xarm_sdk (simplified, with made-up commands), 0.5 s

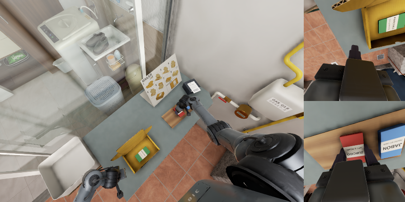R 377 -472 902, 0 0 -100, -2 -100 0, 57. L 270 161 1022, 0 0 -100, -38 -92 0, 0. Base. Camera 210 -38 1894, 36 -27 -89, -61 -79 0
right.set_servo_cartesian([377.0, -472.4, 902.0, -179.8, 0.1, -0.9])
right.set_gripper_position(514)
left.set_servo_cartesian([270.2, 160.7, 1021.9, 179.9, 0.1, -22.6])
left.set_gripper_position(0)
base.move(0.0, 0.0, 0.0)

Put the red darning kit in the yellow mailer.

right.set_servo_cartesian([358.3, -404.5, 959.9, -180.0, -0.2, 14.6])
right.set_gripper_position(423)
left.set_servo_cartesian([270.3, 160.7, 1021.8, 179.9, 0.1, -22.6])
